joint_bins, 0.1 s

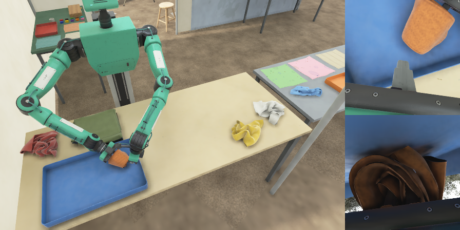R joints 71 40 -113 90 129 10 133, 670 -111 822, 58 66 -47, -72 69 8, 10. L joints 72 -1 -79 39 87 -78 -77, 722 -58 870, -13 -28 -95, -92 40 1, 0. Torso joints 689. Base. Camera 1391 -37 1870, -66 22 -72, 33 94 -2

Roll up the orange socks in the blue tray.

129 129 127 129 129 128 128 23 128 128 128 128 128 128 128 0 128 128 128 128
